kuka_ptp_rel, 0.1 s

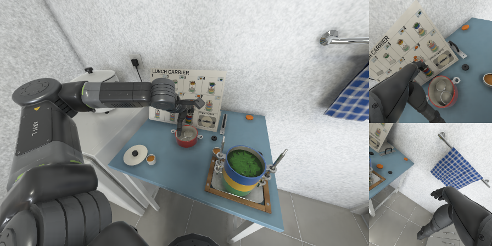R joints 123 79 -68 115 -81 95 -155, 394 -340 1102, 0 0 -100, 97 26 0, 96, tips 15 -12 123, 21 106 124, 4 106 125, -13 107 122, -28 104 102. L joints 134 68 -120 127 67 -74 75, 463 295 921, -1 0 -100, -97 -23 1, 96, tips 15 31 112, 21 -124 112, 4 -124 114, -13 -125 110, -29 -120 89. Torso joints 192. Base. Head 34 35. Camera 140 50 1283, 59 46 -66, 55 -83 -8

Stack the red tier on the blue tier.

R: PTP_REL {A1 0.05, A2 -0.03, A3 0.03, A4 -0.01, A5 0.02, A6 0.05, A7 0.02}
L: PTP_REL {A1 0.52, A2 -0.14, A3 -1.79, A4 0.14, A5 -0.86, A6 0.98, A7 0.73}
